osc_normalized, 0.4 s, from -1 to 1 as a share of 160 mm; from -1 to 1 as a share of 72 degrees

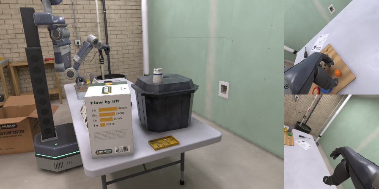R 420 -141 935, 30 29 -91, 66 63 42, 67, tips 15 6 125, 24 88 125, 7 87 125, -10 40 66, -21 39 59. L 282 457 578, 0 0 -100, -99 14 0, 44, tips 15 -17 124, 24 -76 125, 6 -76 126, -10 -40 67, -22 -39 59. Base. Camera -88 -1904 1107, 41 87 -28, 90 -44 -4

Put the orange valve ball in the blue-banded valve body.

[0.000, 0.000, 0.000, 0.000, 0.000, 0.000, -0.40, 0.000, 0.000, 0.000, 0.000, 0.000, 0.000, 0.000, 0.000, 0.000, 0.000, 0.000, 0.000, 0.000, 0.000, 0.000, 0.001, 0.001, -0.174, 0.000, 0.000, 0.000, 0.24, -0.001, -0.026, 0.006, 0.000, 0.029, 0.000, 0.000, 0.031, -0.002, 0.000, 0.000, 0.000, 0.000, 0.000, 0.000, 0.000, 0.000, 0.000]
